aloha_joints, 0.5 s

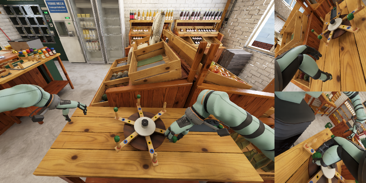R joints 43 56 -25 126 130 -102 -3, 345 -147 1010, 0 -1 -100, -18 98 -1, 16, tips 13 23 105, 17 53 105, 3 51 105. L joints 75 96 -78 113 125 -46 -14, 452 304 1012, 0 0 -100, -63 77 0, 58, tips 13 -3 105, 18 -75 105, 3 -75 105. Torso joints 272. Base. Head 1 32. Camera 133 2 1413, 79 1 -61, 1 -100 0
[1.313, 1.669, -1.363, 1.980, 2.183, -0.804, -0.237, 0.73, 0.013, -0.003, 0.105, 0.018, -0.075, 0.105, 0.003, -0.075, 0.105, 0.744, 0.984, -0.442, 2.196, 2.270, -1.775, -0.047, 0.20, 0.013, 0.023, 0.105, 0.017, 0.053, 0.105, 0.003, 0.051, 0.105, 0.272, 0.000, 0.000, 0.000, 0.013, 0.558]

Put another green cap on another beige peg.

[1.315, 1.671, -1.362, 1.983, 2.183, -0.805, -0.235, 0.73, 0.013, -0.004, 0.105, 0.017, -0.075, 0.105, 0.003, -0.074, 0.106, 0.869, 0.792, -0.636, 2.262, 2.163, -1.762, 0.057, 0.01, 0.014, 0.038, 0.101, 0.017, 0.043, 0.102, 0.003, 0.047, 0.103, 0.271, 0.000, 0.000, 0.000, 0.013, 0.558]
